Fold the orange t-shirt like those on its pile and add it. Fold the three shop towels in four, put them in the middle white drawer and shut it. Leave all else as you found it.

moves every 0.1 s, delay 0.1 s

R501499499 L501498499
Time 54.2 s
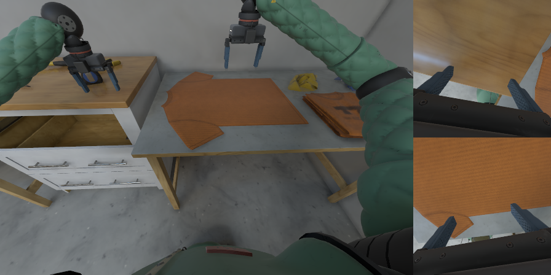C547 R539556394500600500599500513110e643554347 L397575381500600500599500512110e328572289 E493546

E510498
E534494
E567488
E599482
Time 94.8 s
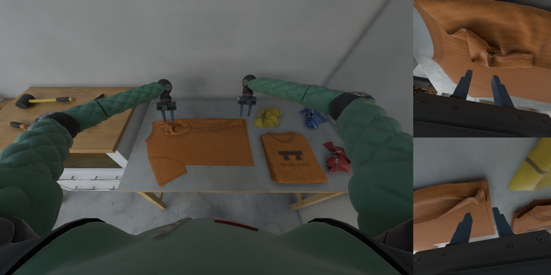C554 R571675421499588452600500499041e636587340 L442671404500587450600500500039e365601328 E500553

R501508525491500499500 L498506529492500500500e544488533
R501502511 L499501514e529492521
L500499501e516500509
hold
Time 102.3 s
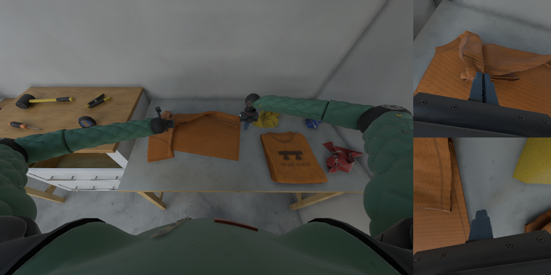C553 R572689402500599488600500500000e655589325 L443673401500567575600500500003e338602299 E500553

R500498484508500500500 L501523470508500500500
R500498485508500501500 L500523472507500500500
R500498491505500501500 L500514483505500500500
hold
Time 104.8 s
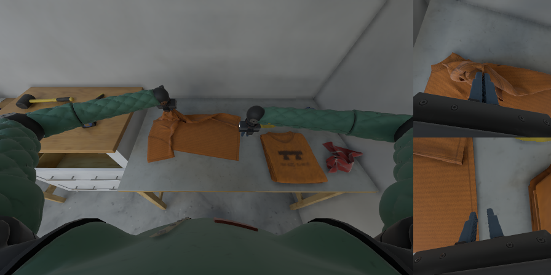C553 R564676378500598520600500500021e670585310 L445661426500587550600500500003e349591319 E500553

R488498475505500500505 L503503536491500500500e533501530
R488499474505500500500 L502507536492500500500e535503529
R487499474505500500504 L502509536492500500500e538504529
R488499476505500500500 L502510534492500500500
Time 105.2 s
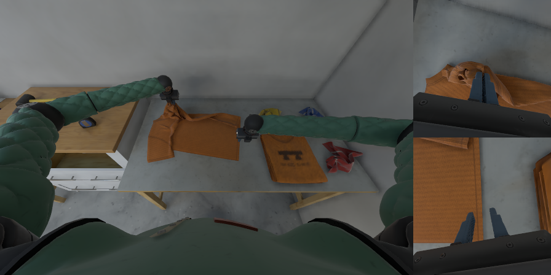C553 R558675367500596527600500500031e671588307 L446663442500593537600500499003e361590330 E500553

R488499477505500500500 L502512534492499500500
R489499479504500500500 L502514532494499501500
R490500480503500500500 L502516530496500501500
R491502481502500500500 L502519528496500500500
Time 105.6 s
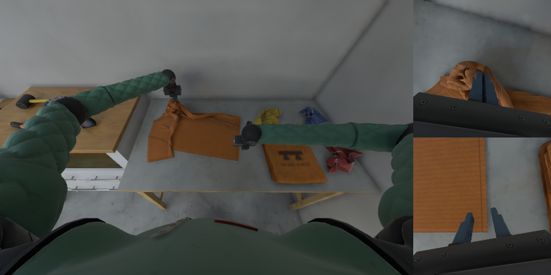C553 R553675358500594534600500500035e670591306 L447669457500597525600500500003e376592340 E500553

R491503482502500500504 L501523527496500500500
R492503484502500500500 L501526526497500500500e554511520
R492504485 L501526524497500500500
R495502491501500500500 L500515513
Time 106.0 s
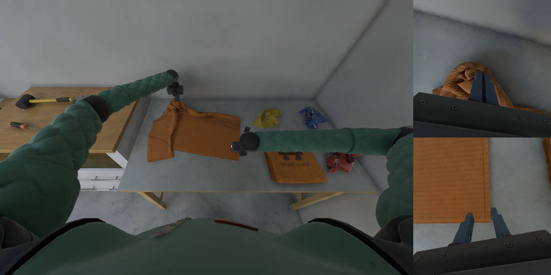C553 R550677350500593537600500500038e669595306 L448680470501598518600499500003e393596348 E500553

R498500496501500500497
hold
R498498498
L499498499
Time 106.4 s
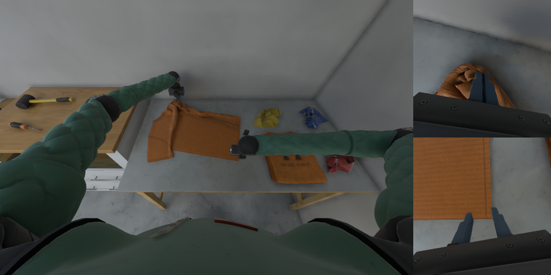C554 R548678348500593538600501500036e668597305 L448684473500599517600500500003e399598349 E500553

hold
hold
hold
hold
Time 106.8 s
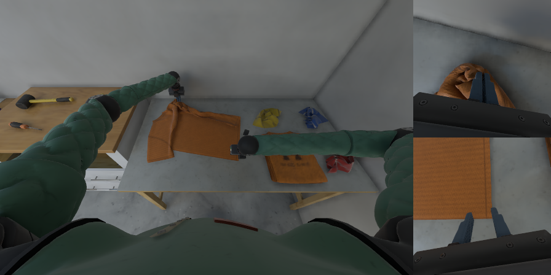C554 R549678348500593538600501500036e669597306 L449684473500599517600500500003e400598350 E500553

hold
hold
R498498499 L499498498
L498498498
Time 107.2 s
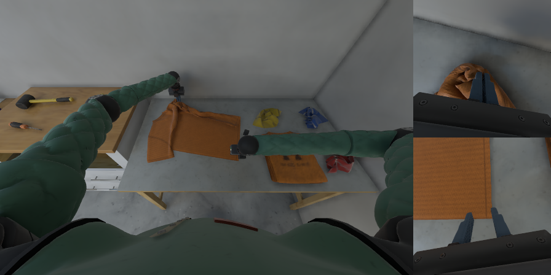C553 R548678348500593538600501500036e669597306 L448684473500599517600500500003e400598350 E500553

R498499499
hold
hold
hold
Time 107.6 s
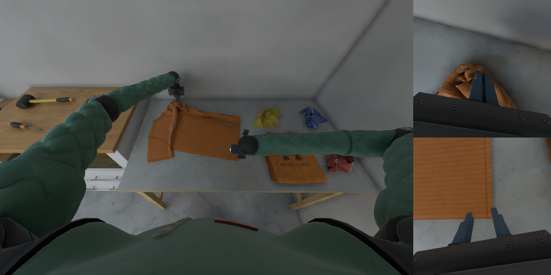C554 R548678348500593538600501500036e668597306 L448684473500599517600500500003e399598350 E500553

L500498498500500500514
L499497499500500500511
L499497499
hold
hold
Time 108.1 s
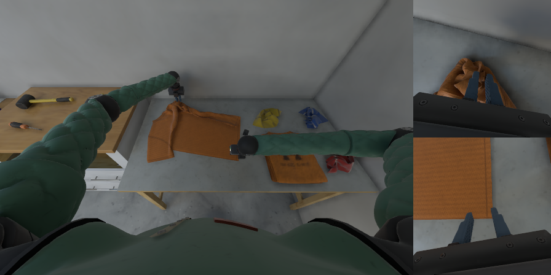C554 R548678348500593538600501500036e668597306 L448683473500599517600500500014e399597350 E500553

hold
L499498499500500500515
hold
L499492497501500500516
L498483495
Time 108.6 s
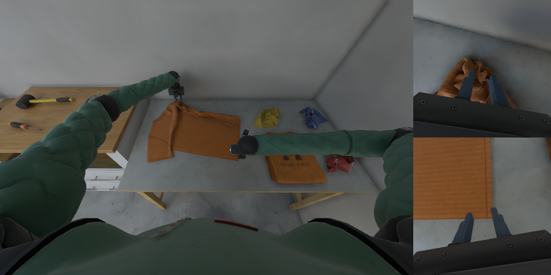C554 R548678348500593538600501500036e668597306 L448683473500599517600500500034e400597350 E500553

L497475493500500500505
L497469490
L495472487
L495481483501499499500e487494497
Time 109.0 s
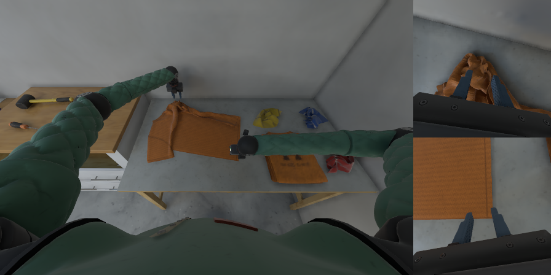C554 R548678348500593538600501500036e668597306 L447672470499598518600501500039e393594348 E500553

Re497498505 L494488477502498500500
L492490470503497500500
L491492463503497500504
L489493458503497500500
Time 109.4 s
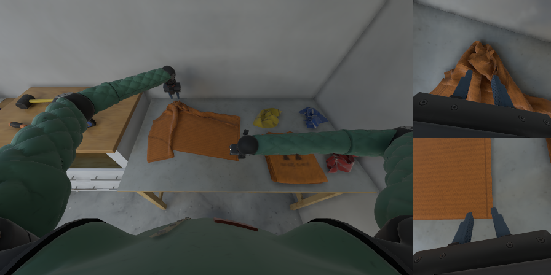C554 R548678348500593538600501500036e668596306 L445667459499598521600501503039e380591343 E500553

L488493454502497500500e467499478
L488494450502497500497
L488495447502497499500
L488497446502497500500
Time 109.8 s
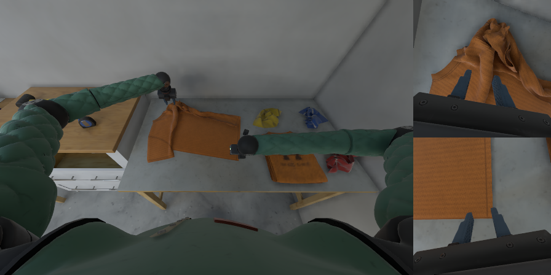C553 R548678348500593538600501500036e669596307 L440665439497597526600501508042e362589331 E500553

R500499499 L488497446502497500500e471499473
L489497447502498500500e472498472
L489498448502498500500e475499473
L490500451502497500500e478501474
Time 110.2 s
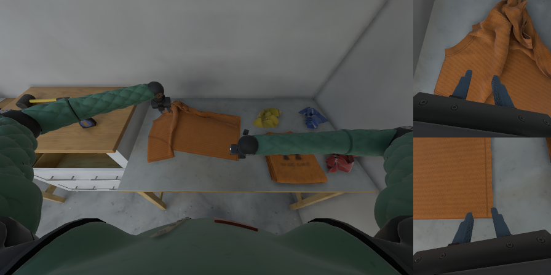C553 R548678349500593538600501500036e669596307 L435664417496596529599500512040e347589318 E500553

L491500454502498500500e481500476
L491502455502498501500e482500476
L491503456502498501500e484501477
L492504457502499500500e485501477
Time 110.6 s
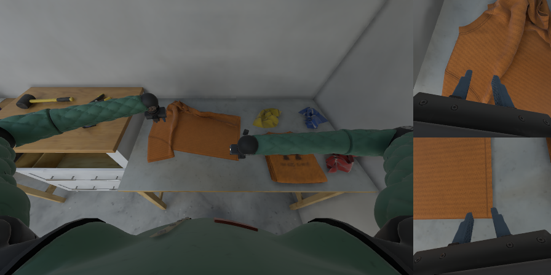C553 R548678349500593538600500500036e669596307 L431665397494594533599500515040e337588305 E500553

L492506456502499500500e485500476
L492508455502499501500e486501476
L492510455502498501503e486501476
L493510457503498500500e488501477
